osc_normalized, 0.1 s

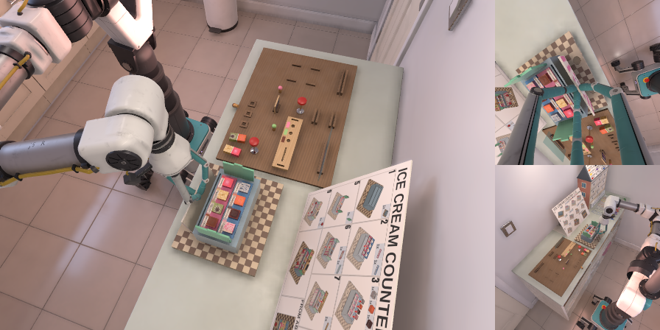R 453 -410 957, 17 0 -99, -56 82 -10, 1, tips 0 -7 199, 8 5 200, -5 2 199. Base. Camera 695 -618 1615, -22 43 -88, 92 39 -4

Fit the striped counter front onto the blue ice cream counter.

[0.000, 0.000, 0.000, 0.000, 0.000, 0.000, 1.00, 0.000, 0.000, 0.000, -0.010, -0.004, -0.001, -0.001, 0.006, 0.001, 0.000, 0.000, 0.000]
